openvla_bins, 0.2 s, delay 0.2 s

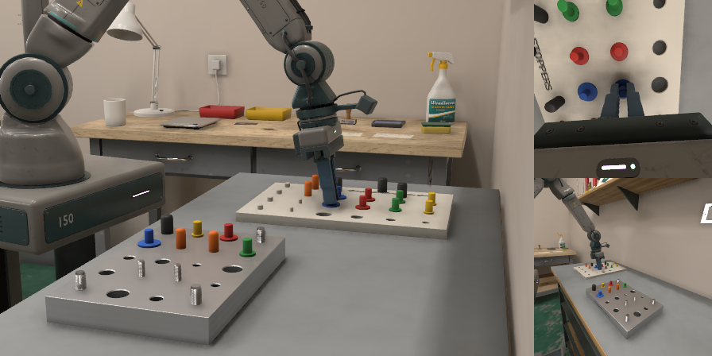R 108 29 1165, 17 97 16, -31 21 -93, 10. Camera 315, 0 -98 -22

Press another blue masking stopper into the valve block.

120 109 105 128 128 128 1
